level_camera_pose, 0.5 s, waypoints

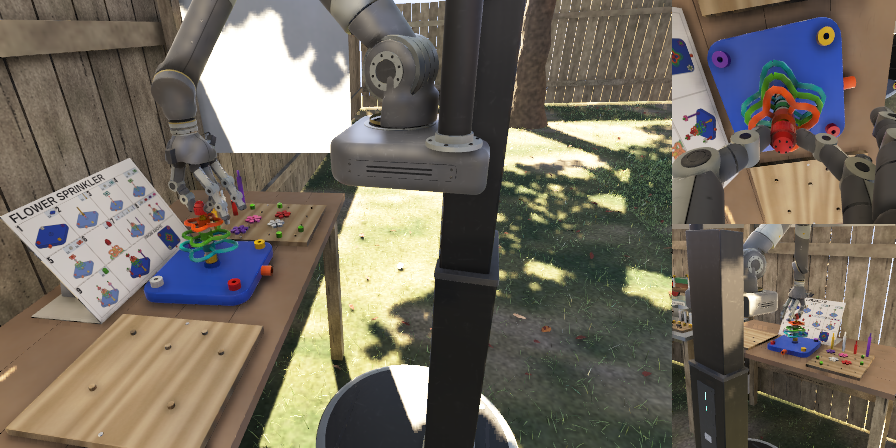R -355 368 918, 1 100 -2, 93 -1 -37, 23, tips 0 -25 175, 30 99 175, 0 21 177, -30 95 176. Base. Camera 559, -2 43 90, 100 5 0
R411592479501600498593499463023t500500500i500500500m500500500r500500500 B500500500

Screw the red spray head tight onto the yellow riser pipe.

R411593480501600498593499463008t500525489m500463481
